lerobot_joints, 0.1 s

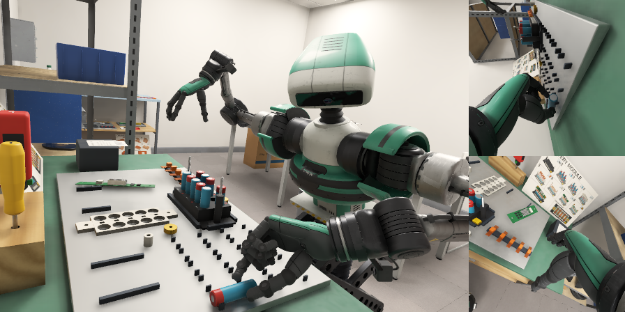R joints 129 89 -68 129 -86 96 -140, 421 -308 185, 0 0 -100, 100 0 0, 96, tips 15 -12 123, 21 106 124, 4 106 125, -13 107 122, -28 104 102. L joints 99 91 -83 114 129 -33 -107, 575 294 35, 78 -6 -62, 1 100 -8, 13, tips 15 -28 124, 15 -67 125, 6 -44 74, -10 -40 66, -22 -40 59. Torso joints 120. Base. Camera 821 587 313, -54 -81 -24, -84 52 13
{"right_j1.pos": 129.3, "right_j2.pos": 88.5, "right_j3.pos": -68.1, "right_j4.pos": 128.8, "right_j5.pos": -85.8, "right_j6.pos": 95.5, "right_j7.pos": -139.5, "right_grip.pos": 100, "right_thumb_x.pos": 15.0, "right_thumb_y.pos": -12.0, "right_thumb_z.pos": 123.1, "right_index_x.pos": 21.1, "right_index_y.pos": 105.6, "right_index_z.pos": 124.2, "right_middle_x.pos": 4.0, "right_middle_y.pos": 106.3, "right_middle_z.pos": 125.3, "right_ring_x.pos": -12.5, "right_ring_y.pos": 106.7, "right_ring_z.pos": 121.6, "right_little_x.pos": -28.1, "right_little_y.pos": 104.4, "right_little_z.pos": 102.2, "left_j1.pos": 98.6, "left_j2.pos": 90.9, "left_j3.pos": -83.1, "left_j4.pos": 114.2, "left_j5.pos": 129.3, "left_j6.pos": -32.8, "left_j7.pos": -106.5, "left_grip.pos": 13, "left_thumb_x.pos": 14.6, "left_thumb_y.pos": -27.6, "left_thumb_z.pos": 124.4, "left_index_x.pos": 15.1, "left_index_y.pos": -67.1, "left_index_z.pos": 125.5, "left_middle_x.pos": 5.9, "left_middle_y.pos": -43.6, "left_middle_z.pos": 73.9, "left_ring_x.pos": -10.3, "left_ring_y.pos": -40.4, "left_ring_z.pos": 65.7, "left_little_x.pos": -21.8, "left_little_y.pos": -39.6, "left_little_z.pos": 59.2, "t1.pos": 119.5, "forward.pos": 0.0, "left.pos": 0.0, "turn_left.pos": 0.0}

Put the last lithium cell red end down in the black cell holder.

{"right_j1.pos": 129.3, "right_j2.pos": 88.5, "right_j3.pos": -68.1, "right_j4.pos": 128.8, "right_j5.pos": -85.8, "right_j6.pos": 95.5, "right_j7.pos": -139.5, "right_grip.pos": 100, "right_thumb_x.pos": 14.9, "right_thumb_y.pos": -12.0, "right_thumb_z.pos": 123.1, "right_index_x.pos": 21.1, "right_index_y.pos": 105.6, "right_index_z.pos": 124.3, "right_middle_x.pos": 3.9, "right_middle_y.pos": 106.3, "right_middle_z.pos": 125.3, "right_ring_x.pos": -12.6, "right_ring_y.pos": 106.7, "right_ring_z.pos": 121.6, "right_little_x.pos": -28.2, "right_little_y.pos": 104.3, "right_little_z.pos": 102.2, "left_j1.pos": 97.9, "left_j2.pos": 90.8, "left_j3.pos": -83.6, "left_j4.pos": 114.1, "left_j5.pos": 130.0, "left_j6.pos": -32.0, "left_j7.pos": -107.9, "left_grip.pos": 13, "left_thumb_x.pos": 14.8, "left_thumb_y.pos": -28.2, "left_thumb_z.pos": 124.4, "left_index_x.pos": 15.2, "left_index_y.pos": -66.4, "left_index_z.pos": 125.5, "left_middle_x.pos": 5.8, "left_middle_y.pos": -43.8, "left_middle_z.pos": 74.1, "left_ring_x.pos": -10.3, "left_ring_y.pos": -40.4, "left_ring_z.pos": 65.7, "left_little_x.pos": -21.0, "left_little_y.pos": -39.7, "left_little_z.pos": 58.8, "t1.pos": 119.5, "forward.pos": 0.0, "left.pos": 0.0, "turn_left.pos": 0.0}
